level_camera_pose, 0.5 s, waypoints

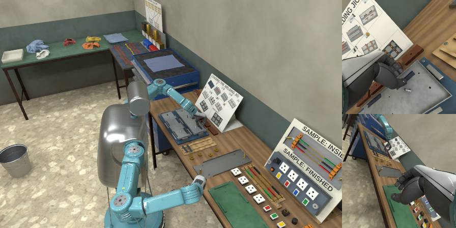R 101 1007 790, 12 97 23, 43 -26 87, 22, tips 15 29 124, 22 65 125, 4 65 125. L 179 1154 1497, 0 100 0, -92 0 -39, 18, tips 15 -30 125, 21 -63 126, 5 -63 125. Base. Camera 1198, -2 57 82, 100 4 0
R525752448512597523543474587022t500500500i500500500m500500500 L545789624500600500408500461018t500500500i500500500m500500500 B500500500

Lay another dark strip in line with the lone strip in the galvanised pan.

L546789625500600500408500461004t501489498i500507498m500503499
